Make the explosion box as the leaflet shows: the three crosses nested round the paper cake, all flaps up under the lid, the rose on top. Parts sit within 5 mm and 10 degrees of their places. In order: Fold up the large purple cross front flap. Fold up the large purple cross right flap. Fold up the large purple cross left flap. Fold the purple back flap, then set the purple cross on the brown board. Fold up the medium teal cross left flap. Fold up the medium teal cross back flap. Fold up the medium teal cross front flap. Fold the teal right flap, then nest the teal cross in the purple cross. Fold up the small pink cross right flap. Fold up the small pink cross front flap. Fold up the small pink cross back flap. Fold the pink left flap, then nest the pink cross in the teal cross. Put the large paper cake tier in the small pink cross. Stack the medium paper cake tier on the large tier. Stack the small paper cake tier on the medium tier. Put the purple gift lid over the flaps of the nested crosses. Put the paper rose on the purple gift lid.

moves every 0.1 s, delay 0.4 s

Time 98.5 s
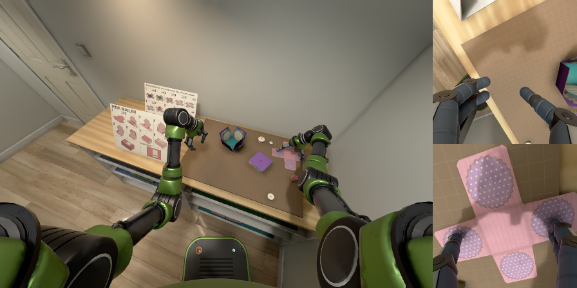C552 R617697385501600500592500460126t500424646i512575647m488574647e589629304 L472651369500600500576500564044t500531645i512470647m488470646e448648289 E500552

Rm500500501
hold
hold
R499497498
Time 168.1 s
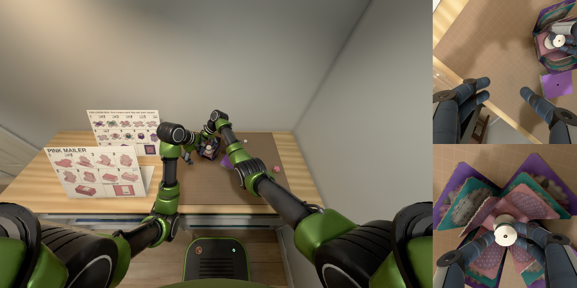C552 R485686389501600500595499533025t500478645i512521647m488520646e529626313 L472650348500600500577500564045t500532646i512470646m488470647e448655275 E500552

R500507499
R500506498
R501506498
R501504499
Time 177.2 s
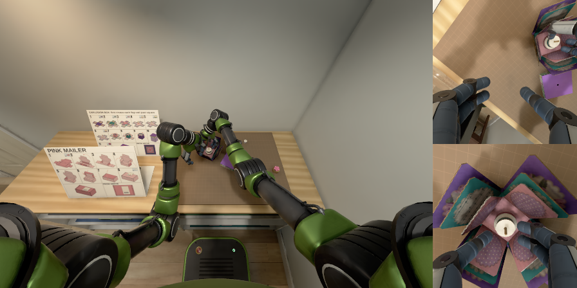C552 R485683389501600500595499533036t500473645i512527647m488526646e529626313 L472650348500600500577500564045t500532646i512470646m488470647e448655275 E500552

R570497529500545501500t500504499i500496499m500497500
R572504528500552500500t500501500i500499500m500500501
R571513525500556500500t500503500i500498500m500498500
R568520523500558500500t500499501i500500501
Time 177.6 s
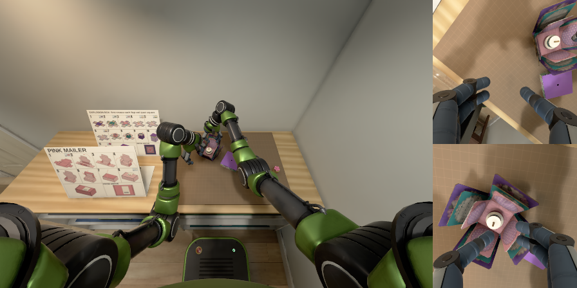C552 R494672394501600500599499517031t500476645i512524646m488524646e533626313 L472650348500600500577500564045t500532646i512470646m488470647e448655275 E500552

R568527521501557500500t500502500i500498500m500498500
R568530521501554499500t500499500i500500501m500499500
R564532519501547499500t500499500
R556530516501538499500
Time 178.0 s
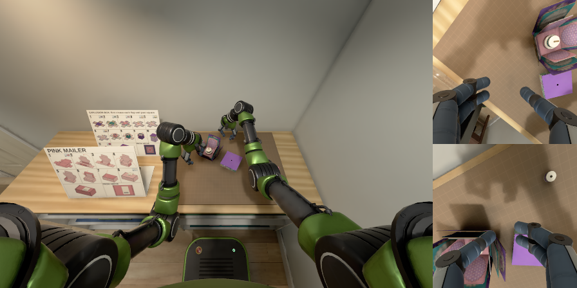C552 R517674403500600499591500458027t500478645i512522646m488523646e543631312 L472650348500600500577500564045t500532646i512470646m488470647e447655275 E500552

R541524511501526499500i500500499
R523514506501515499500i500500499
hold
hold
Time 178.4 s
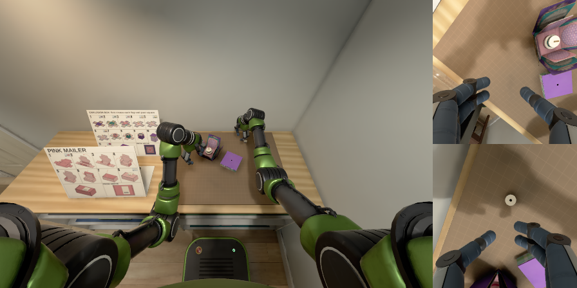C552 R540684410499600499551500414028t500477645i512522647m488522646e550634309 L472650348500600500577500564045t500532646i512470646m488470647e447655275 E500552

hold
hold
R500505498
R501510498
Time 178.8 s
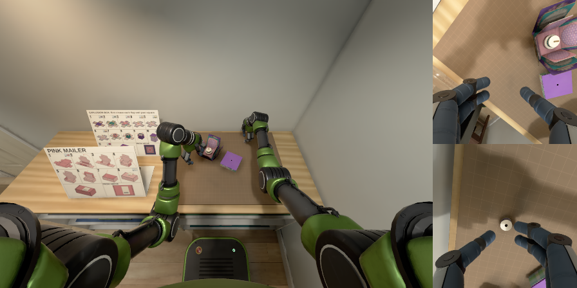C552 R548689413499600500534500406028t500477645i512522646m488522646e553634309 L472650348500600500577500564045t500532646i512470646m488470647e447655275 E500552

R501515498
R501516499
R500515499
R500512499
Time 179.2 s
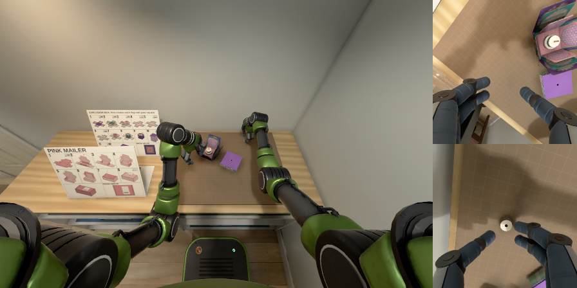C552 R548690413500600500534500406028t500477645i512522646m488522646e553634309 L472650348500600500577500564045t500532646i512470646m488470647e447655275 E500552

R500508499
hold
hold
hold
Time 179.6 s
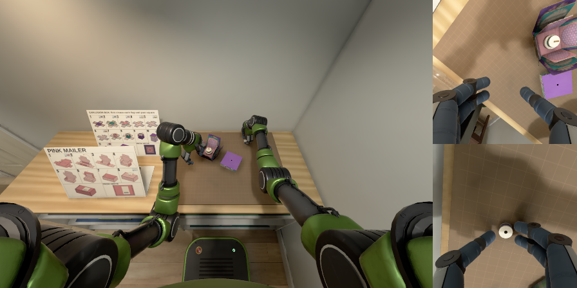C552 R548695413500600500534500406028t500477645i512522646m488522646e553634309 L472650348500600500577500564045t500532646i512470646m488470647e447655275 E500552

Rt500503500i500497500m500496500
Rt500504500i500496500
Rt500504500i500496500m500496500
Rt500504500i500496500m500496500
Rt500504500i500496500m500496500
Rt500504500i500496500m500496500
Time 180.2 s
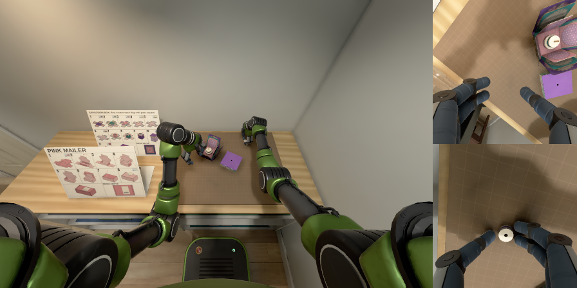C552 R548697413500600500534500406027t500478645i512522646m488521646e553634310 L472650348500600500577500564045t500532646i512470646m488470647e447655275 E500552

Rt500504500i500496500m500496500
Rt500499500i500496500m500495500
Rt500501499i500499499m500499499
Rt500505498i500497499m500497499
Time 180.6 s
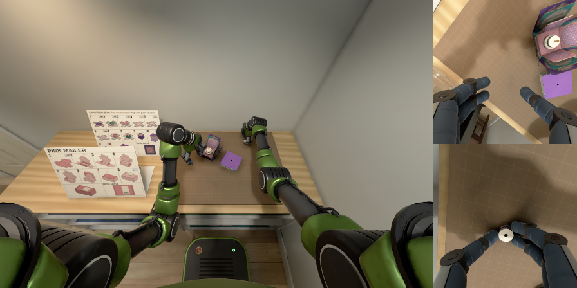C552 R548697413500600500534500406017t500483645i512517646m488516646e553634309 L472650348500600500577500564045t500532646i512470646m488470647e447655275 E500552

Rt500507498i500498499
hold
Ri500497499m500496499
hold
Ri500496499m500496498
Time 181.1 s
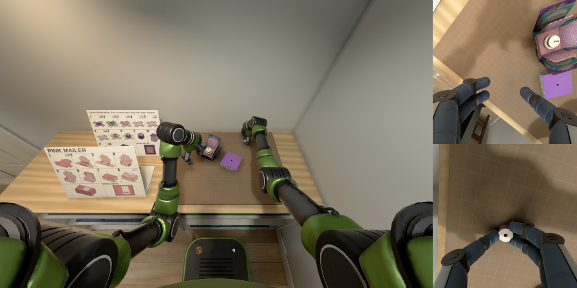C552 R548697413500600500534500406013t500484645i512514646m488514646e553634310 L472650348500600500577500564045t500532646i512470646m488470647e447655275 E500552

hold
hold
R499496499
R497490498500499500500
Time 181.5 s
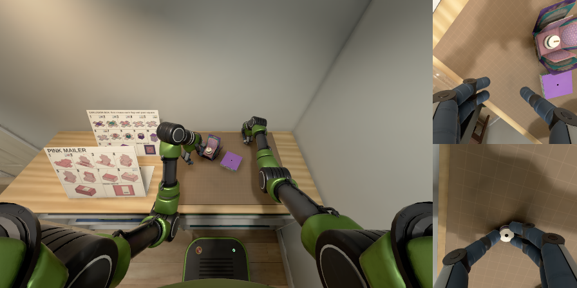C552 R548697413500600500534500406012t500485645i512515646m488514647e553634310 L472650348500600500577500564045t500532646i512470646m488470647e447655275 E500552

R487479494500493500500
R475468489500486500500
R461460484500476500500
R451457481499468500500
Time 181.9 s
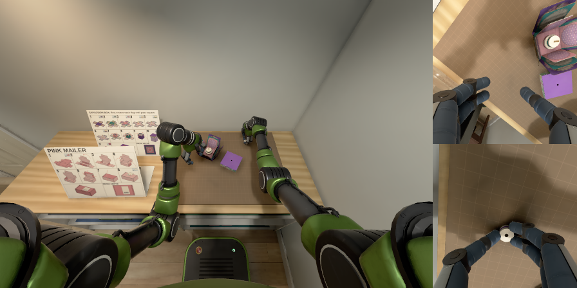C552 R548697413500600500534500406012t500485645i512515646m488514646e553634309 L472650348500600500577500564045t500532646i512470646m488470647e447655275 E500552

R446457479499460500500
R443460478499455500500
R443466478500451500500
R442472477500449500500
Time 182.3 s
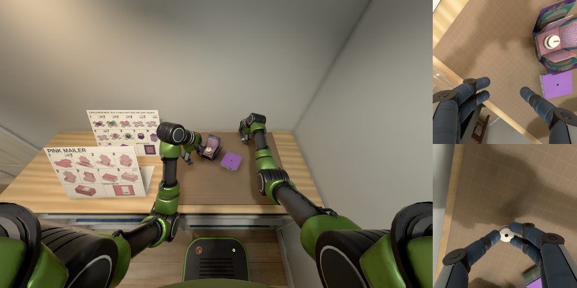C552 R541688410500600500546500411012t500485645i512515646m488514646e551635307 L472650348500600500577500564045t500532646i512470646m488470647e447655275 E500552

R440479476499449501500
R437484475499450501500
R435491474499454501500
R435496474499459501500
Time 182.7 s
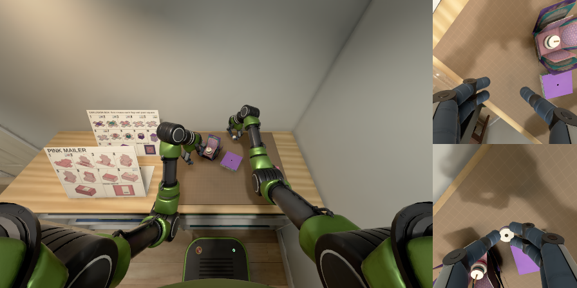C552 R523675403501600500582499443012t500485645i512515646m488514646e546634308 L472650348500600500577500564045t500532646i512470646m488470647e447655275 E500552

R442503476499466501500
R452508481499474501500
R470518487500484500500
R486524493
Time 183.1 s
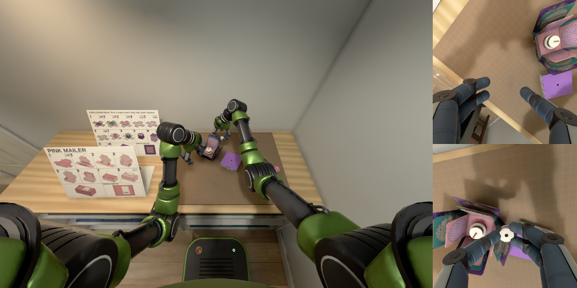C552 R503669396501600500600499498012t500485645i512515646m488514646e538630312 L472650348500600500577500564045t500532646i512470646m488470647e447655275 E500552

R497527497
R501523499
R501516499
R501510499
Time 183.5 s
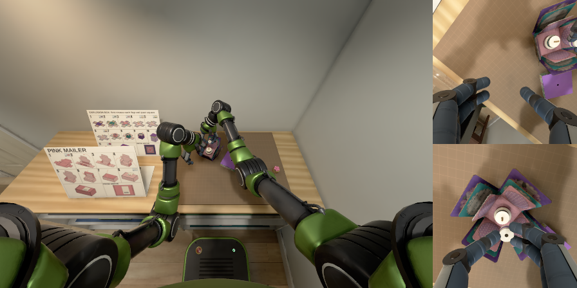C552 R485672389500600500595500531012t500485645i512515646m488514646e529626313 L472650348500600500577500564045t500532646i512470646m488470647e448655275 E500552

hold
hold
hold
hold
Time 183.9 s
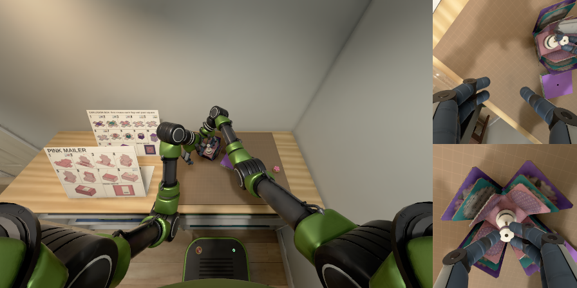C552 R484680389501600500594500533012t500485645i512515646m488514646e529626312 L472650348500600500577500564045t500532646i512470646m488470647e448655275 E500552

hold
R500500500
R501501500
R501503500
R501505499
R500507499
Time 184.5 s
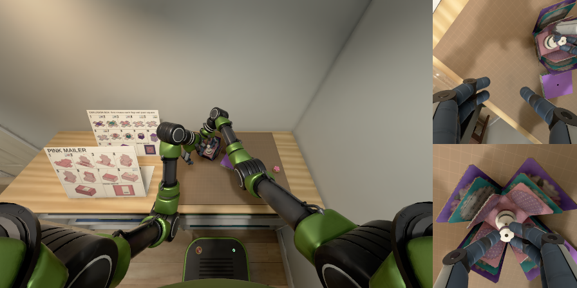C552 R484681389501600500594500533012t500485645i512515646m488514646e529626312 L472650348500600500577500564045t500532646i512470646m488470647e448655275 E500552

R500507499
R500507499
R501506499
R501506498
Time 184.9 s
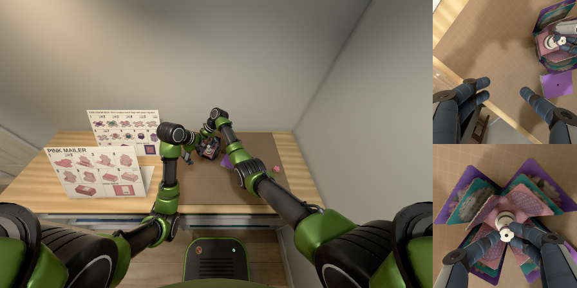C552 R485682389501600500594500533012t500485645i512515646m488514646e529626313 L472650348500600500577500564045t500532646i512470646m488470647e448655275 E500552

R501506498
R501506498
R500506499
R500504499
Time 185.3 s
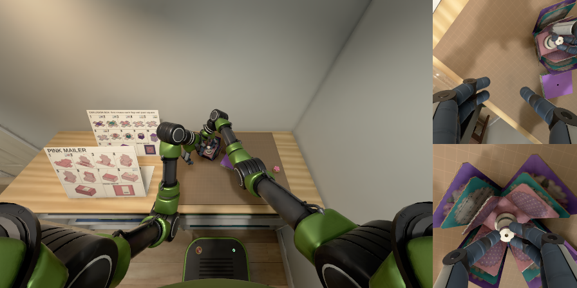C552 R484685389501600500594500533012t500485645i512515646m488514646e529626313 L472650348500600500577500564045t500532646i512470646m488470647e448655275 E500552

hold
hold
Rt500503499m500497499
Rt500501500i500499500m500499500
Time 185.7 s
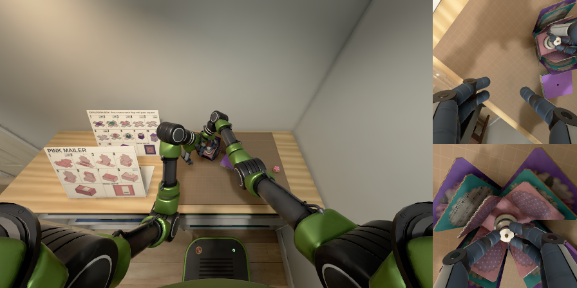C552 R485687389501600500594500533012t500485645i512515646m488514646e529626313 L472650348500600500577500564045t500532646i512470646m488470647e448655275 E500552

Rt500499500i500501500m500501500
Rt500498500i500503500m500502500
Rt500496500i500504500m500504500
Rt500496500i500504500m500504500
Ri500504500m500504500
Ri500504500
Rm500502500
Ri500503501
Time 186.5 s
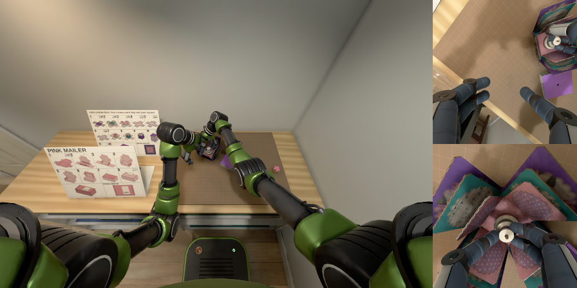C552 R484688389501600500594500533016t500483645i512516646m488516646e529626313 L472651348500600500577500564045t500532646i512470646m488470647e448655275 E500552

R501498499
R501495499
R501490499i500499500
R500482499
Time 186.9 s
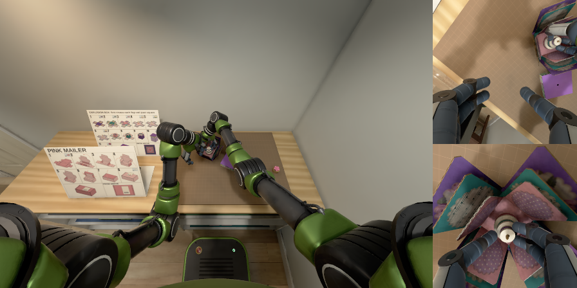C552 R484688389501600500594500533022t500480645i512520646m488519646e529626313 L472650348500600500577500564045t500532646i512470646m488470647e448655275 E500552

R500474498t500499500
R500467498
R502464498500501501500t500496500i500502500m500503501 L499500502t500494500i500505500m500506500
R508471496500504502500 L496505516501498500500
